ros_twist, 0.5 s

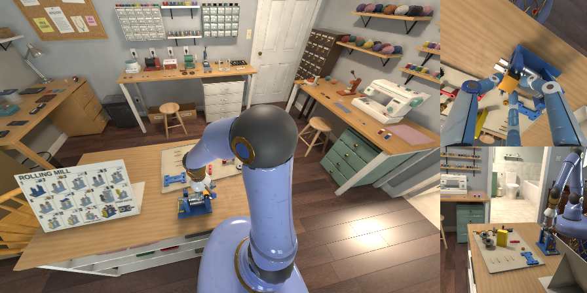R 359 157 140, 6 -6 -100, -2 100 -6, 29, tips 0 -29 150, 16 10 147, -17 9 146. Base. Camera 20 137 784, 69 -12 -72, -17 -98 0

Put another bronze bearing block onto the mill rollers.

twist: {linear: {x: 0.006, y: 0.001, z: -0.008}, angular: {x: 0.01, y: 0.13, z: 0.00}}
gripper: {position: 0.014}
thumb: {thumb_x: 0.000, thumb_y: 0.000, thumb_z: 0.000}
index: {index_x: 0.000, index_y: 0.000, index_z: 0.000}
middle: {middle_x: 0.000, middle_y: 0.000, middle_z: 0.000}
cmd_vel: {linear: {x: 0.000, y: 0.000}, angular: {z: 0.000}}
